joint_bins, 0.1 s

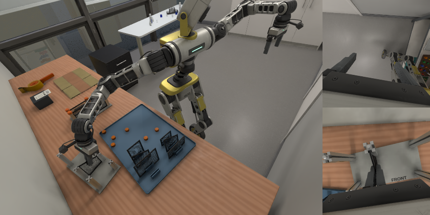R joints 120 126 -109 84 -117 76 29, 152 -738 901, 13 -32 -94, -93 -38 0, 4. L joints 39 102 -24 116 106 -99 21, 300 431 1069, 0 0 -100, 0 -100 0, 110. Torso joints 416. Base. Camera 676 -583 1551, -63 34 -70, 58 80 -13

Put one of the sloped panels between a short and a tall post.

128 128 128 128 128 128 128 52 128 128 127 128 128 128 128 255 128 128 128 128
